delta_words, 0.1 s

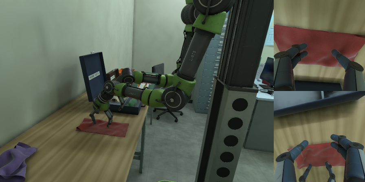R -125 444 1014, -6 99 12, 97 9 -24, 60, tips 0 -39 146, 12 38 147, -12 38 147. L -181 490 881, 1 100 7, -99 0 16, 65, tips 0 42 146, 12 -41 147, -12 -39 147. Base. Camera 1356, 1 31 95, 100 -5 0

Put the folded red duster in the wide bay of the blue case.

R left 26 down 16 near 32 tipnear 7 ccw 2 tipright 2 open 1t500499500i500500500m500500500 L left 3 up 2 near 9 tipaway 1 tipright 1 close 12t500489498i500508499m500509499 B500500500
